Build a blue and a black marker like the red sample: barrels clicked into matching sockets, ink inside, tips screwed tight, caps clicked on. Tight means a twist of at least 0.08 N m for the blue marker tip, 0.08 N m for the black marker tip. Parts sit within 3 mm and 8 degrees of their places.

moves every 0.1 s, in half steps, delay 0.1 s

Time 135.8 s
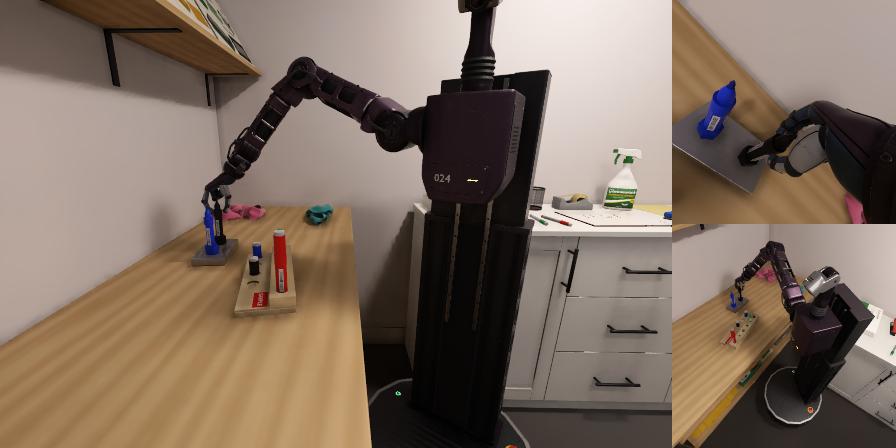C515 R414548485500600500402500482027t513520604i520560605m505560605r492535548l482535544e483456488

R501498498500388500500r500500504l500499503
R501498498500390500500t500501500r500499505l500499504
R501498498500400500500t500506499i500497499m500497499
R501500498500410500500t500502500i500498500m500498500r500500502
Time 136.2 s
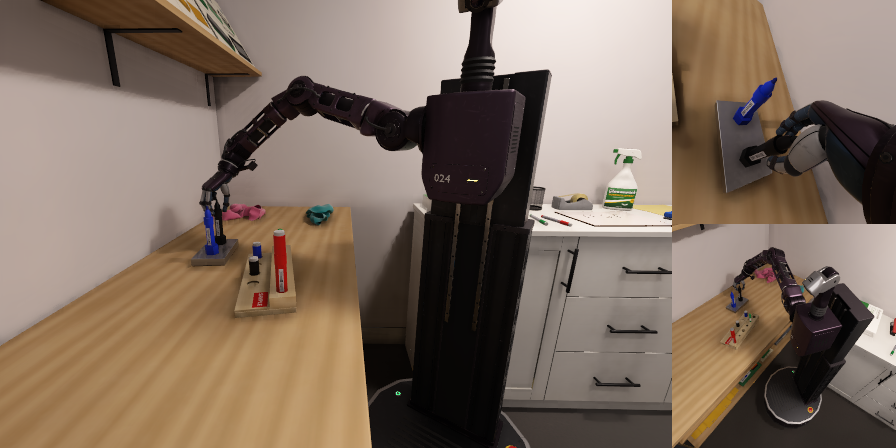C515 R414548485499600500440500420029t513519605i520561606m505561605r492534554l482533549e482467494

R503498495498424500500t500504500i500494500m500495500r500500501
R503500497500446498500t500503500i500495500m500496500
R505500503500470498500t500504500i500495500m500495500
Rt500503499i499498499m500499499
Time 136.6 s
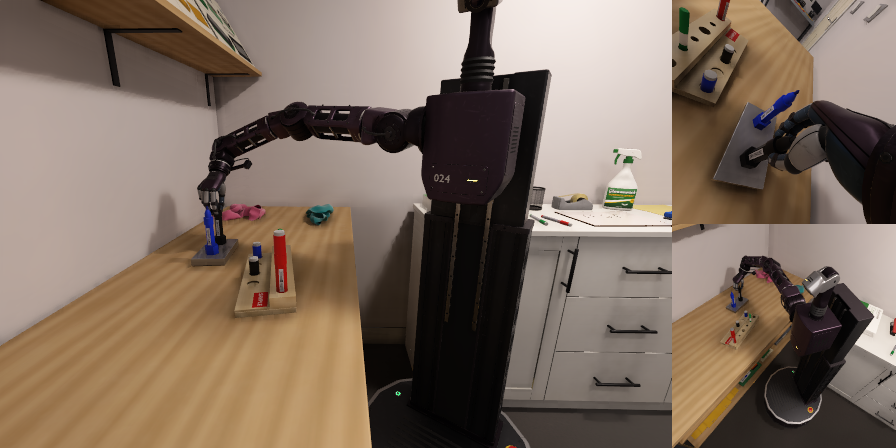C515 R413548485500600500482500402021t513523604i520556606m505556605r492534555l482533550e477484493

R506498499500500500500t500507498i499495498m500498498r500500498l501500498
R504500493500514502500t500509497i499493497m500496497
R504502491500534502500i499493498m500495498r500500497
R503500493500564500500t500510497l501500498
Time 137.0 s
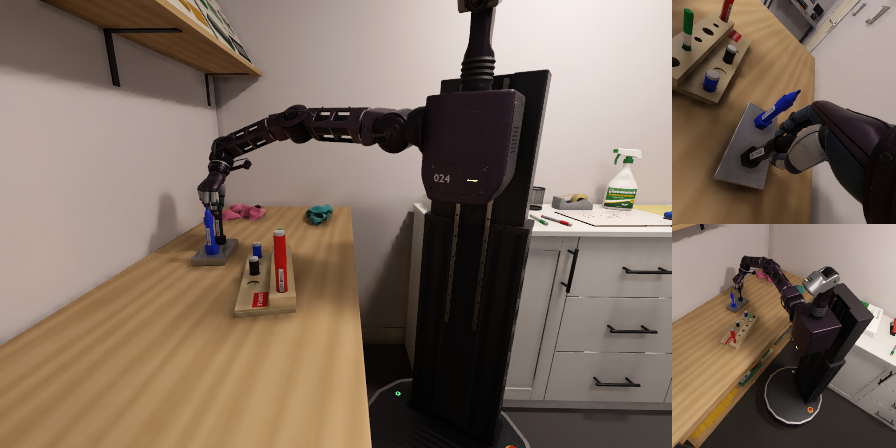C515 R413549485499600500479500402019t513524604i520555605m505555604r492534554l482533548e476486493

R503500497500588500500r500500498
R504500501500604500500t503510498r500500498l500500498
R505500503500610500500r500500498l500500498
R502500501500612500500
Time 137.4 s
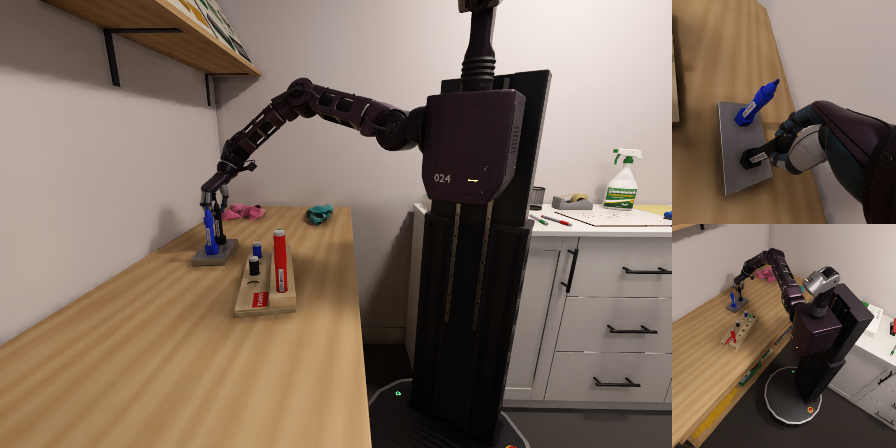C515 R414549484500600500429500430018t512524604i520555605m506555604r492534551l483533546e481468494

R502500500500612500500r500500498l500500498
R501500498500612500500
R501500498502612500500
R502498500502606500500r500501498l500501499
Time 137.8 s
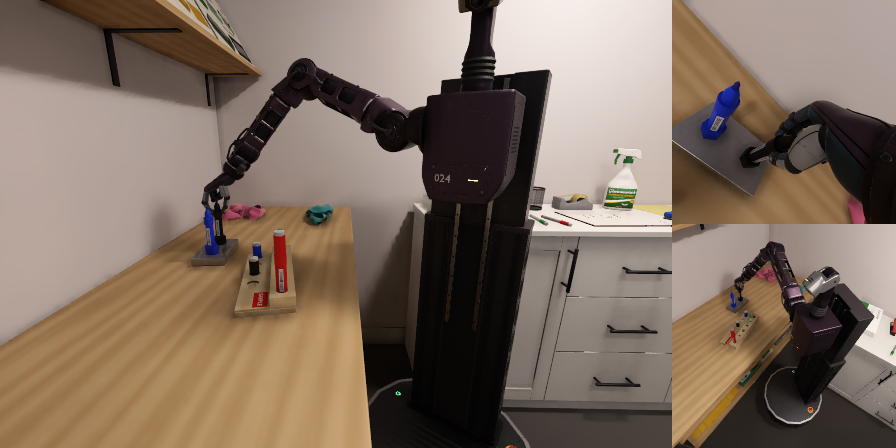C515 R414549484500600499400500498018t513524604i520555605m506555604r492533549l482533544e483457489

R502498500502600500500
R500498500500592502500e463500375
R500500498502582501500e474512422
R500500498500578502500t501510497m499496499r499501499l500501500
